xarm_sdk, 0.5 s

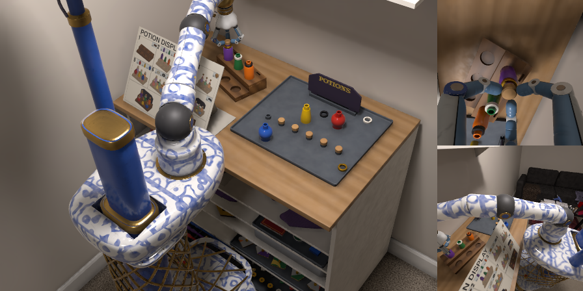R 649 298 127, 5 3 -100, 95 -30 4, 26, tips 0 -23 130, 17 11 130, -16 12 129. Base. Camera -718 -935 1409, 50 49 -71, 65 -76 -7
arm.set_servo_cartesian([648.7, 298.2, 127.0, 177.7, -2.3, 72.4])
arm.set_gripper_position(153)
arm.move_thumb(0.0, -22.7, 129.8)
arm.move_index(16.6, 10.6, 129.9)
arm.move_middle(-16.2, 11.7, 129.0)
base.move(0.0, 0.0, 0.0)

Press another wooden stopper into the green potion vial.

arm.set_servo_cartesian([613.5, 214.5, 144.4, 178.4, -1.9, 63.2])
arm.set_gripper_position(205)
arm.move_thumb(0.0, -25.5, 132.1)
arm.move_index(22.0, 12.7, 132.5)
arm.move_middle(-21.5, 12.8, 132.4)
base.move(0.0, -0.1, 0.0)
